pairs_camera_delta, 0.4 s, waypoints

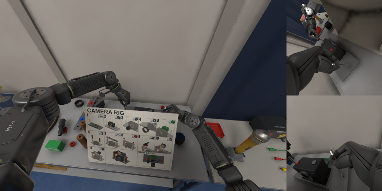R 120 96 705, -84 25 48, 19 -69 70, 0, tips 13 37 103, 21 40 105, 4 39 105, -9 34 50, -18 34 45. L -119 53 714, -13 57 81, -94 -34 9, 0, tips 15 -35 104, 20 -45 104, 5 -42 103, -9 -36 47, -18 -35 43. Base. Camera 1467, 0 -72 -70

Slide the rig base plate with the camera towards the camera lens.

R: position x=+12 y=+0 z=+0 rotation rx=-0.1 ry=+1.1 rz=+1.1 thumb thumb_x=+3 thumb_y=+20 thumb_z=-10 index index_x=-5 index_y=-11 index_z=-5 middle middle_x=-1 middle_y=-11 middle_z=-6 ring ring_x=+0 ring_y=+1 ring_z=-1 little little_x=+0 little_y=+1 little_z=-1 | L: position x=+12 y=+3 z=-5 rotation rx=-0.1 ry=+0.8 rz=+0.7 thumb thumb_x=+0 thumb_y=-21 thumb_z=-10 index index_x=-2 index_y=+8 index_z=-4 middle middle_x=+0 middle_y=+4 middle_z=-3 ring ring_x=+0 ring_y=+0 ring_z=+0 little little_x=+0 little_y=+0 little_z=+0 | base forward=+0 left=+0 turn_left=+0.0
